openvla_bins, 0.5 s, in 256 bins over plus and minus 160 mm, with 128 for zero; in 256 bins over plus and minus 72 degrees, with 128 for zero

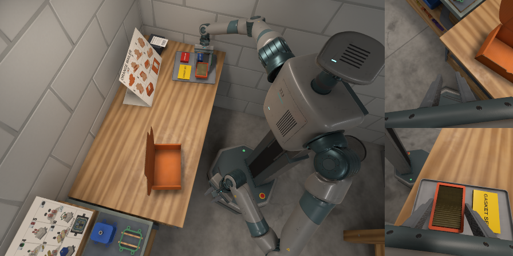R 67 -420 1616, -8 84 54, -99 -10 1, 83. L 89 343 1139, -34 52 79, -66 -72 19, 36. Base. Camera 1329, 4 -43 -90

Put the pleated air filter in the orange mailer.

96 193 57 127 134 140 162 128 128 128 128 128 128 71 128 128 128
